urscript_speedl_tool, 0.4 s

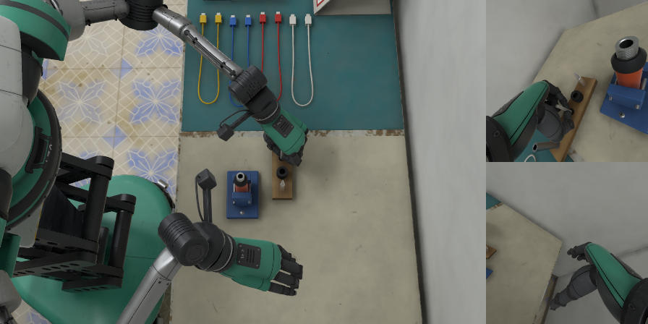R -14 1072 243, 0 100 0, 100 0 -10, 96, tips 15 -12 123, 21 106 124, 4 106 125, -13 107 122, -28 104 102. L 39 1322 545, 0 100 0, -80 0 60, 0, tips 18 -36 106, 19 -52 108, 6 -43 71, -10 -40 63, -21 -39 57. Camera 1347, -4 93 37, 100 4 0

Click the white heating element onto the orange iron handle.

speedl(in_tool([0.000, 0.000, 0.000, 0.00, 0.00, 0.00]), a=5) # right
rq_move(0) # right
set_thumb([0.000, 0.000, 0.000]) # right
set_index([0.000, 0.000, 0.000]) # right
set_middle([0.000, 0.000, 0.000]) # right
set_ring([0.000, 0.000, 0.000]) # right
set_little([0.000, 0.000, 0.000]) # right
speedl(in_tool([0.001, 0.001, -0.087, 0.00, 0.00, 0.00]), a=5) # left
rq_move(255) # left
set_thumb([-0.002, 0.002, 0.001]) # left
set_index([0.000, 0.000, 0.000]) # left
set_middle([0.000, 0.000, -0.007]) # left
set_ring([0.000, 0.000, -0.007]) # left
set_little([-0.001, -0.002, -0.007]) # left
